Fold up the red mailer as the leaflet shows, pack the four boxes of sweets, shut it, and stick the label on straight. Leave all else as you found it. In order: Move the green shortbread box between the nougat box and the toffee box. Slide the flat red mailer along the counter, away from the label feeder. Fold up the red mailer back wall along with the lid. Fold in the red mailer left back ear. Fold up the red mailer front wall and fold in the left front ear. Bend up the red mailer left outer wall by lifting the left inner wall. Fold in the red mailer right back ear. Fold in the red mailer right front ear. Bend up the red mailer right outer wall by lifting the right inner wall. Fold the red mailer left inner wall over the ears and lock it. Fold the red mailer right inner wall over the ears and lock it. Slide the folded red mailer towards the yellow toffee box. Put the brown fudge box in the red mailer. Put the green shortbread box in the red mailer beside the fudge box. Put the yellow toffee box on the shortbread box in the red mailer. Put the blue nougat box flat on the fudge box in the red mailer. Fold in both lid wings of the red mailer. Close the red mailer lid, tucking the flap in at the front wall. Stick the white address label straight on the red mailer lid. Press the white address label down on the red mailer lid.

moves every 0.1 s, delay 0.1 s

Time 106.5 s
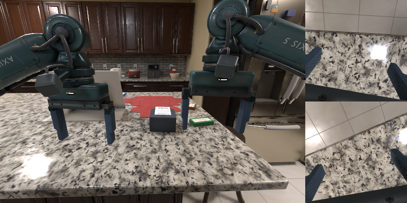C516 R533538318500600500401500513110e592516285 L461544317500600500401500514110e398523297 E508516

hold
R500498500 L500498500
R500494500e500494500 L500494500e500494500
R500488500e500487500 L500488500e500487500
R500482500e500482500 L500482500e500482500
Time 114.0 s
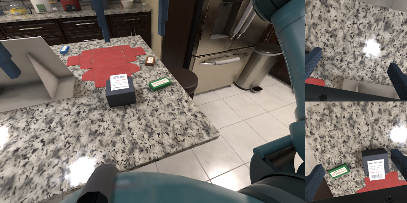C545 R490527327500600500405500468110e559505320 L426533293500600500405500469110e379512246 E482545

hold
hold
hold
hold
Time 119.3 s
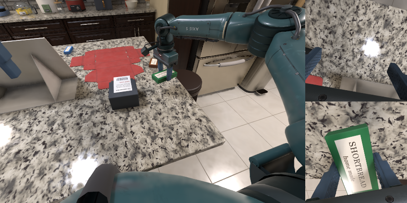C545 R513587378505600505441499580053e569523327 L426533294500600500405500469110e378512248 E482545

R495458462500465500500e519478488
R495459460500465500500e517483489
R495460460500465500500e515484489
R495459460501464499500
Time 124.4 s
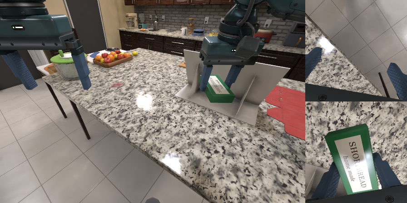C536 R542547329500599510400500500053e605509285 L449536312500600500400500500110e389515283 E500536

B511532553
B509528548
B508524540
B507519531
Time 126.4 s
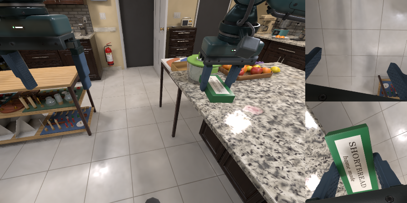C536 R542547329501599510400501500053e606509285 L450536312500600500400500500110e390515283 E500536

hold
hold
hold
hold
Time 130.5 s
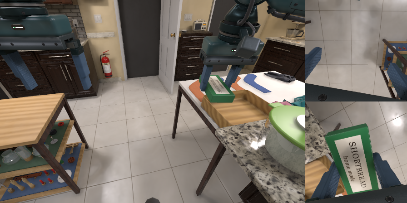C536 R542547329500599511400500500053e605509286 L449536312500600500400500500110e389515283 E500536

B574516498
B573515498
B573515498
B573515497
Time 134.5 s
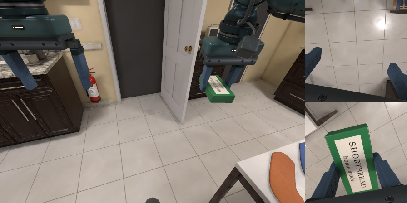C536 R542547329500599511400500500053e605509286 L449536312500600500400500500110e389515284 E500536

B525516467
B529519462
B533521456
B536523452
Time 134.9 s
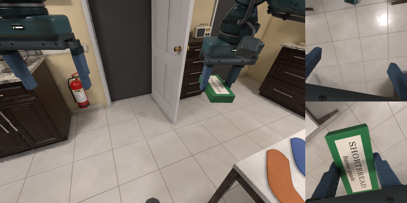C536 R542547329500599511400500500053e605509286 L449536312500600500400500500110e389515287 E500536

B539525448
B542527444
B545528440
B548530437
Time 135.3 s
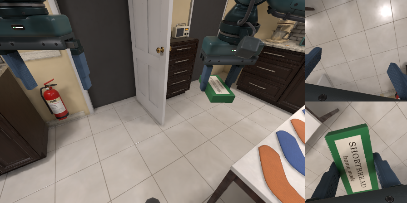C536 R542547329500599511400500500053e606509286 L449536312500600500400500500110e389515284 E500536

B550531435
B552532432
B554533429
B556534427
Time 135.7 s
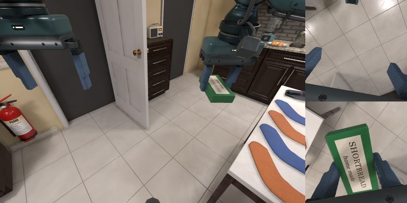C536 R542547329500599511400500500053e606509286 L449536312500600500400500500110e390515283 E500536

B557534426
B557535425
B557535424
B558535424
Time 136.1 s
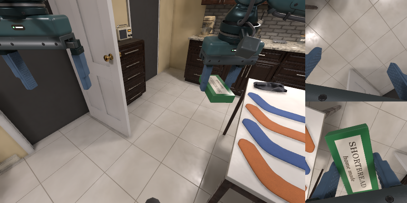C536 R542547329500599511400500500053e606509285 L449536312500600500400500500110e390515283 E500536

B558535425
B558535425
B556534426
B555533428
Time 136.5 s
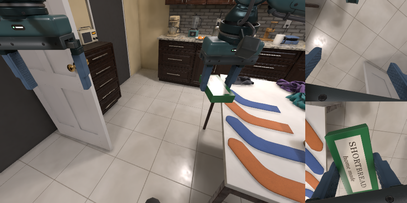C536 R542547329500599511400500500053e606509285 L449536312500600500400500500110e390515283 E500536

B553533430
B552532432
B550531435
B547529438
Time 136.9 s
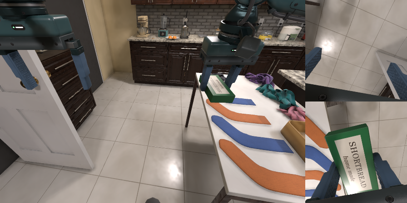C536 R542547329500599511400500500053e606509285 L449536312500600500400500500110e390515283 E500536

B544528442
B541526445
B538524449
B534522454
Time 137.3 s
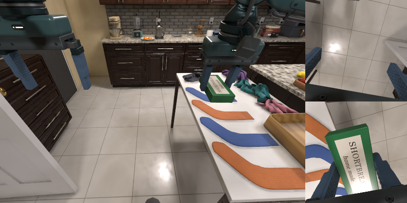C536 R542547329500599511400500500053e606509285 L449536312500600500400500500110e390515283 E500536

B531520459
B527518463
B523516469
B520513474
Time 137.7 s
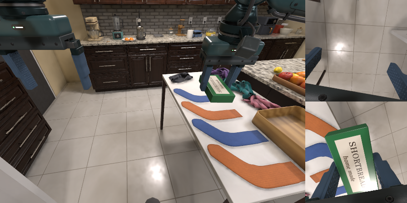C536 R542547329500599510400500500053e605509285 L449536312500600499400500500110e389515285 E500536

B516511479
B511508484
B507505490
hold
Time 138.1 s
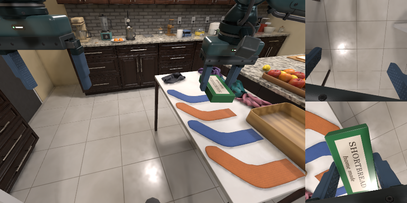C536 R542547329500599510400500500053e606509285 L449536312500600499400500500110e390515283 E500536

hold
hold
hold
hold
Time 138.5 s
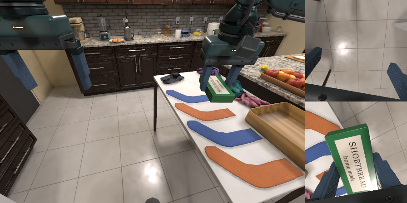C536 R542547329500599511400500500053e605509286 L449536312500600500400500500110e389515283 E500536

hold
B502501500
B505502499
B508504499
B512507498
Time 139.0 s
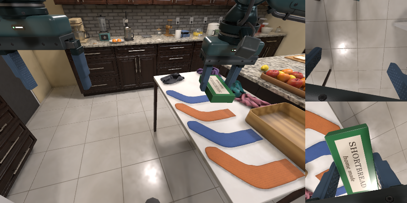C536 R542547329500599511400500500053e606509285 L449536312500600500400500500110e390515283 E500536

B516509497
B519510497
B523512497
B526514496
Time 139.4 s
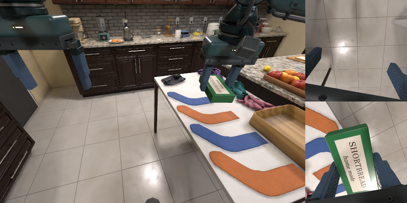C536 R542547329500599511400500500053e606509284 L449536312500600500400500500110e390515282 E500536

B530515495
B533517494
B536519494
B538521494
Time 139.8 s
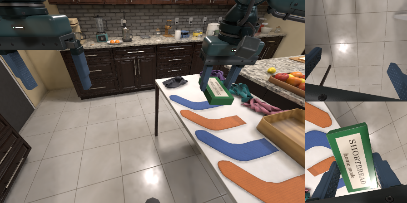C536 R542547329500599511400500500053e605509286 L449536312500600500400500500110e389515283 E500536

B541522494
B545523493
B548524492
B550526492
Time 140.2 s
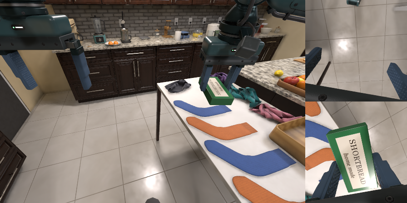C536 R542547329500599511400500500053e607509283 L449536312500600500400500500110e391515281 E500536

B552527492
B554528491
B556529491
B558531491
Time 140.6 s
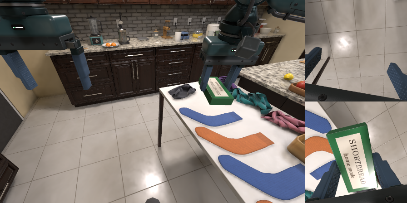C536 R542547329500599511400500500053e607509283 L449536312500600500400500500110e391515280 E500536

B560532490
B561532490
B562532490
B563533490
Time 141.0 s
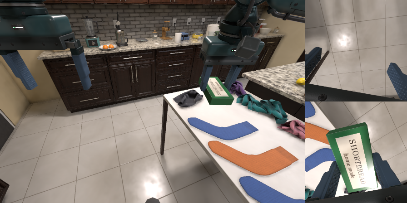C536 R542547329500599511400500500053e607509283 L449536312500600500400500500110e391515280 E500536

B565534490
B566534490
B566534489
B566534489
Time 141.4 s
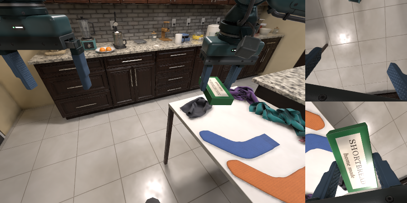C536 R542547329500599510400500500053e607509282 L449536312500600500400500500110e391515279 E500536

B566534489
B566534490
B566534490
B566534490
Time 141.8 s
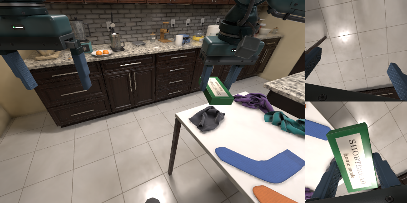C536 R542547329500599511400500500053e607509282 L449536312500600500400500500110e391515279 E500536

B564534489
B564534489
B563533490
B561532491
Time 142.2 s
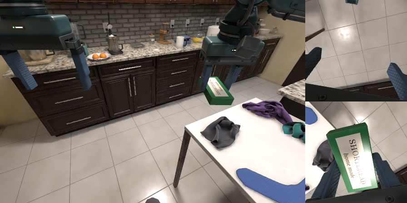C536 R542547329500599511400500500053e606509286 L449536312500600500400500500110e390515283 E500536

B560531491
B558530490
B556529491
B555528491
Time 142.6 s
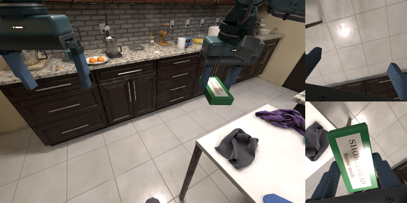C536 R542547329500599510400500500053e605509285 L449536312500600500400500500110e389515283 E500536

B553527492
B550526492
B547525492
B545524493
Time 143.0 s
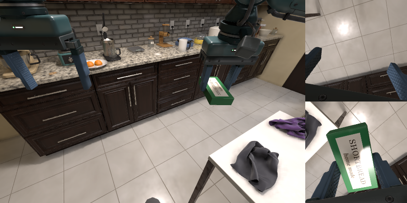C536 R542547329500599510400500500053e607509283 L449536312500600500400500500110e391515280 E500536

B542522494
B539520494
B535519494
B533517494
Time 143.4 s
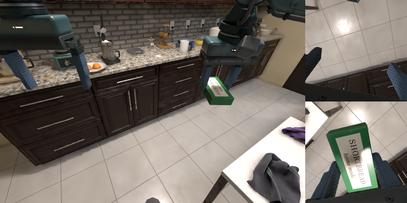C536 R542547329500599510400500500053e606509284 L449536312500600500400500500110e390515281 E500536

B530516495
B526514496
B522512497
B519510497
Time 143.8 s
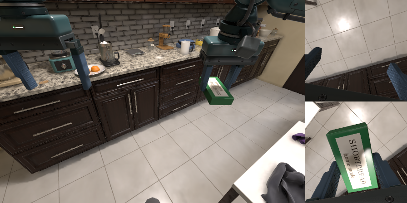C536 R542547329500599510400500500053e606509284 L449536312500600500400500500110e390515282 E500536

B516508497
B513507498
B509505499
B505503499
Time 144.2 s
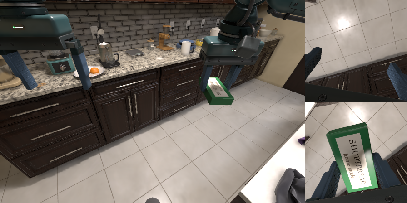C536 R542547329500599510400500500053e606509285 L449536312500600500400500500110e390515283 E500536

hold
B504501497
B510503493
B516505488
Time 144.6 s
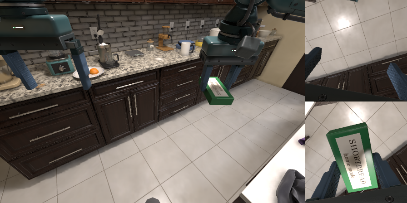C536 R542547329500599511400500500053e605509286 L449536312500600500400500500110e389515283 E500536

B522507484
B528509480
B533510476
B538511471
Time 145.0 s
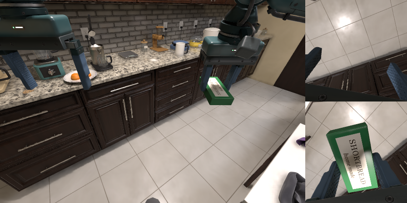C536 R542547329500599511400500500053e605509285 L449536312500600500400500500110e389515281 E500536

B544513468
B548515465
B552515462
B556516459
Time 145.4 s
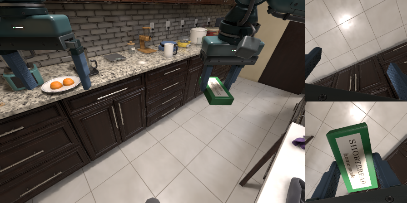C536 R542547329500599511400500500053e606509284 L449536312500600500400500500110e390515279 E500536

B560517456
B562518454
B565518452
B567519451
